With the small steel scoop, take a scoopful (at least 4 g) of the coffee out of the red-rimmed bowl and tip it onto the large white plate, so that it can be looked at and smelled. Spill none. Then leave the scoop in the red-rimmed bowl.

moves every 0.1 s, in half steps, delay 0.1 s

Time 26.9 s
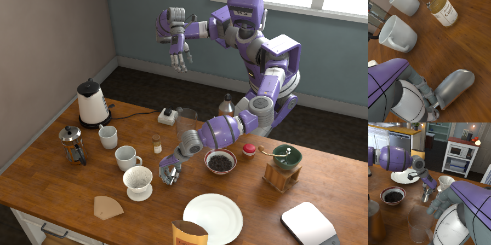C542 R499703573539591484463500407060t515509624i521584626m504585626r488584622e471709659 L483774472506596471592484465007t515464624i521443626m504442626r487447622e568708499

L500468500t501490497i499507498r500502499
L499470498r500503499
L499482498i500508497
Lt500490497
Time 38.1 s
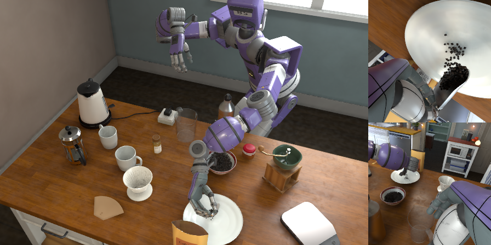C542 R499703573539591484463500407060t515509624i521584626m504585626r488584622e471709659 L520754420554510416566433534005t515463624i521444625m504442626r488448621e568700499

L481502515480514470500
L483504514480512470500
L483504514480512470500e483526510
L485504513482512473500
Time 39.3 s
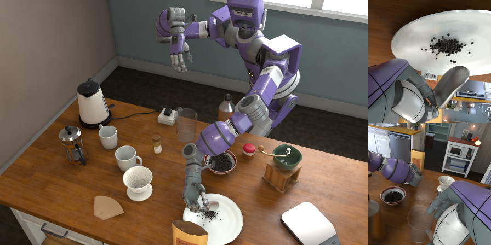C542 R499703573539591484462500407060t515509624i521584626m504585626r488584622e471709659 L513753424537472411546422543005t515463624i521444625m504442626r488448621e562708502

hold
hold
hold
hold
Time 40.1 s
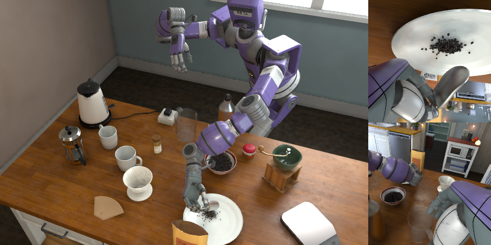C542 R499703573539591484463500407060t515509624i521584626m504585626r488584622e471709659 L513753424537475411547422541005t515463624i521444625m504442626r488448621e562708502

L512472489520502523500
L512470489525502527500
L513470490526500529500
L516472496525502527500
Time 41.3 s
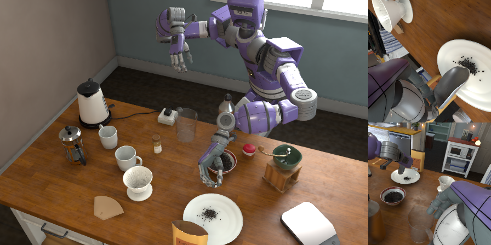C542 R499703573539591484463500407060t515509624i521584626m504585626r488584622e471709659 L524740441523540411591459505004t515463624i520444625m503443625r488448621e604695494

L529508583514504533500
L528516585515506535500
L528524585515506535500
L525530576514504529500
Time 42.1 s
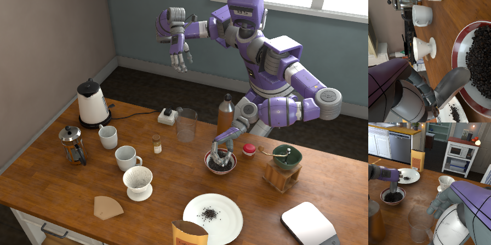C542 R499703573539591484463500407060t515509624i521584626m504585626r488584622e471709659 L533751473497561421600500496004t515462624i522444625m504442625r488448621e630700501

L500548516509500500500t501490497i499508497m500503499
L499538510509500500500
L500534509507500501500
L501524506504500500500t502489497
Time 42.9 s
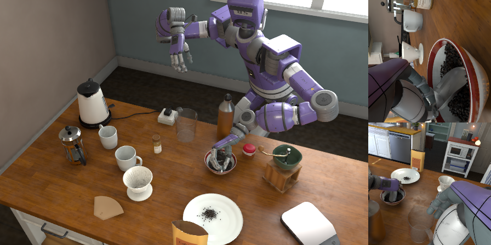C542 R499703573539591484462500407060t515509624i521584626m504585626r488584622e471709659 L533763477496567426600501496005t515463624i521444625m504442625r488448621e627702499

hold
hold
hold
hold
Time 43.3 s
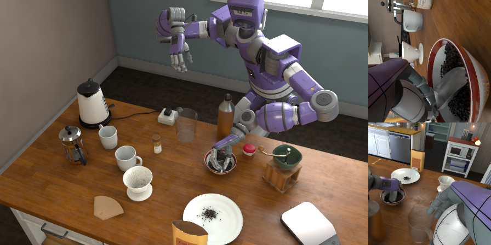C542 R499703573539591484462500407060t515509624i521584626m504585626r488584622e471709659 L533763477496567426600501496005t515463624i521444625m504442625r488448621e627702499

hold
hold
hold
hold
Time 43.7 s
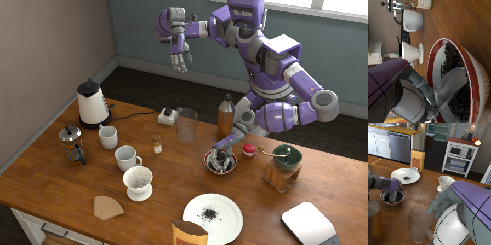C542 R499703573539591484462500407060t515509624i521584626m504585626r488584622e471709659 L533763477496567426600501496005t515463624i521444625m504442625r488448621e627702499

hold
hold
hold
hold
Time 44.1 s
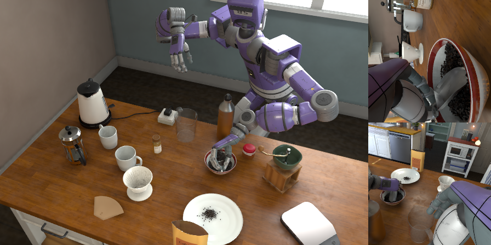C542 R499703573539591484462500407060t515509624i521584626m504585626r488584622e471709659 L533763477496567426600501496005t515463624i521444625m504442625r488448621e627702499

hold
hold
hold
hold
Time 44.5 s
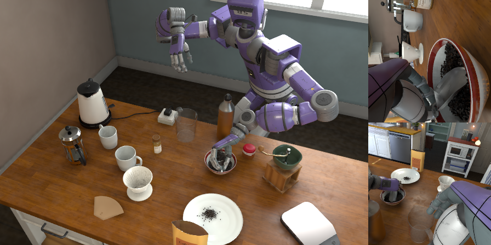C542 R499703573539591484463500407060t515509624i521584626m504585626r488584622e471709659 L533763477496567426600501496005t515463624i521444625m504442625r488448621e627702499

hold
hold
hold
hold
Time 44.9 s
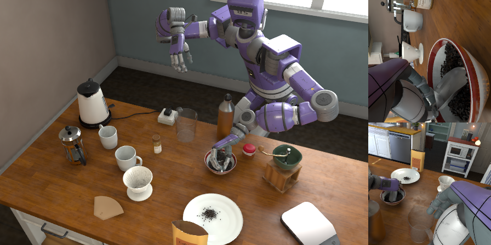C542 R499703573539591484462500407060t515509624i521584626m504585626r488584622e471709659 L533763477496567426600501496005t515463624i521444625m504442625r488448621e627702499

hold
hold
hold
hold
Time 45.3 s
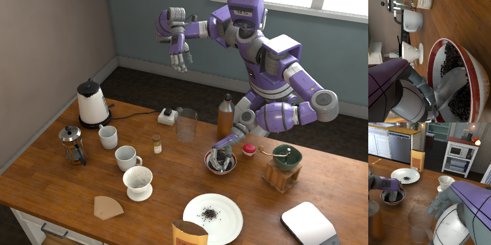C542 R499703573539591484462500407060t515509624i521584626m504585626r488584622e471709659 L533763477496567426600501496005t515463624i521444625m504442625r488448621e627702499

hold
Lt503489496
hold
hold
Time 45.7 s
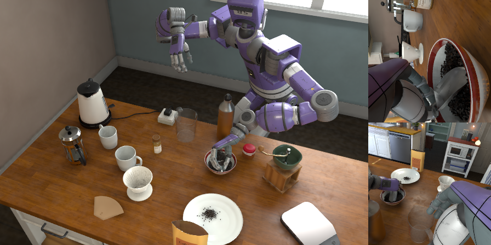C542 R499703573539591484462500407060t515509624i521584626m504585626r488584622e471709659 L533763477496567426600501496005t515463624i521444625m504442625r488448621e627702499

hold
hold
hold
L501500502t502492498i499506498m500502500
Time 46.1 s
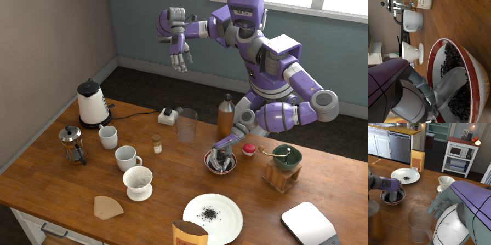C542 R499703573539591484462500407060t515509624i521584626m504585626r488584622e471709659 L533763477496567426600501496005t515463624i521444625m504442625r488448621e627702499

L501496502t501498499i500502499m500501500
L500490504t500501500i500499500m500499500r500499500
L499482507t500501500i500499500m500498500r500498500
L500470512t500501500i500498500m500497500r500497500
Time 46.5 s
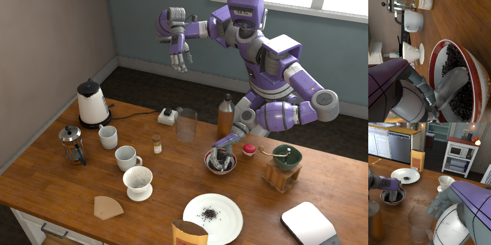C542 R499703573539591484463500407060t515509624i521584626m504585626r488584622e471709659 L533762478497567426600501496007t515464624i522443625m504442626r488447621e628702500

L502458515t500502500i500497500m500497500r500497500
L502460515t500506500i500495500m500495500r500492500
L501472511t500505500i500495500r500491501
L498484505
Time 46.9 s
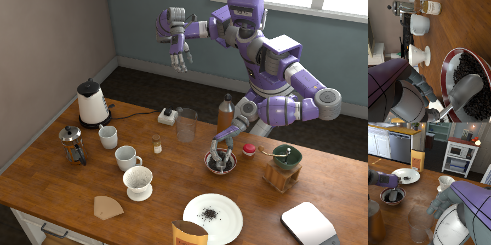C542 R499703573539591484463500407060t515509624i521584626m504585626r488584622e471709659 L533754481496567426600501496015t515468624i521439625m504437626r488441621e630701501

hold
L500500500
hold
L500500500t500502500i500498500m500499499r499498500
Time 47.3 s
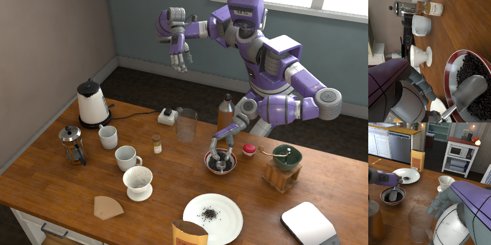C542 R499703573539591484463500407060t515509624i521584626m504585626r488584622e471709659 L533752481496567426600501496019t515470624i521437625m504436626r488436622e630700501

L499480498505502502500t500507500i500493500m500493499r499493500
L501452497515504503500t500513500i500487500m500488500r500487500
L502428496523506503500t500517500i500484500m500485500r500488500
L502416496528506505500t500518500i500482500m500484500r500484500
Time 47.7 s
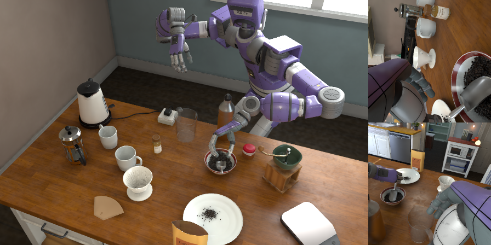C542 R499703573539591484463500407060t515509624i521584626m504585626r488584622e471709659 L533746481494573432600502494036t515479624i521427625m504427625r487427622e632700502

L501426497525506504500t500518500i499482500m500482500r500482500
L499452498518506504500t500518500i499485500m500481500r500483500
L500478500t500517499i500483499m500481500r500484499
L500492500503500501500t500514498i500486499m500486500r500486500
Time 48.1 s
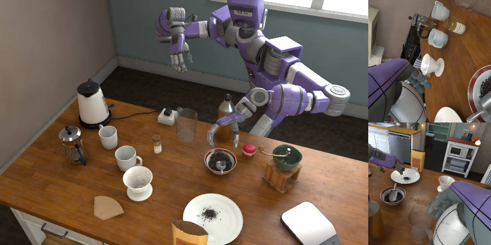C542 R499703573539591484463500407060t515509624i521584626m504585626r488584622e471709659 L533733481489582444599507490081t515501625i521406625m504405625r487406622e636698504

Lr500489500
hold
L500502500m500499500
hold
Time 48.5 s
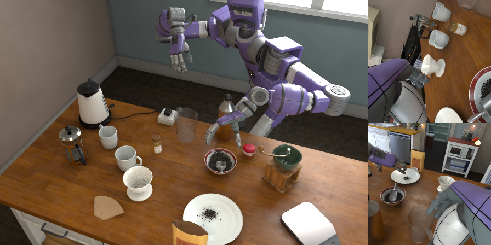C542 R499703573539591484462500407060t515509624i521584626m504585626r488584622e471709659 L533732481489582444599507490096t515512623i521394624m504394625r487393622e636698504

hold
hold
hold
hold
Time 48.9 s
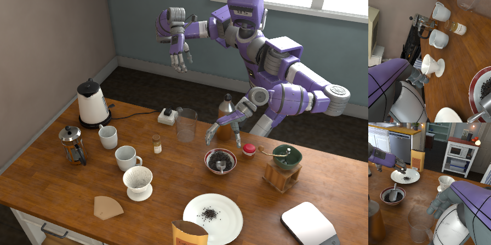C542 R499703573539591484463500407060t515509624i521584626m504585626r488584622e471709659 L533732481489582444599507490096t515512623i521394624m504394625r487393622e636698504

hold
hold
hold
hold
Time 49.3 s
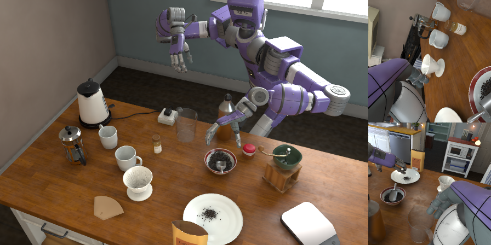C542 R499703573539591484463500407060t515509624i521584626m504585626r488584622e471709659 L533732481489582444599507490096t515512623i521394624m504394625r487393622e636698504

hold
hold
hold
hold
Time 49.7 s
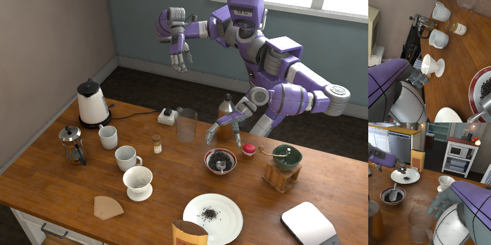C542 R499703573539591484462500407060t515509624i521584626m504585626r488584622e471709659 L533732481489582444599507490096t515512623i521394624m504394625r487393622e636698504

hold
hold
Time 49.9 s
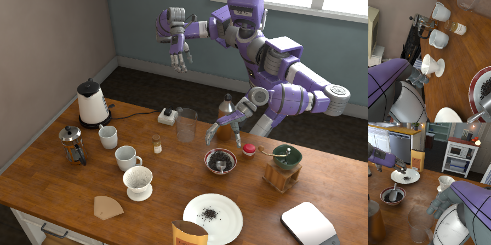C542 R499703573539591484462500407060t515509624i521584626m504585626r488584622e471709659 L533732481489582444599507490096t515512623i521394624m504394625r487393622e636698504

hold
hold
hold
hold
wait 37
done
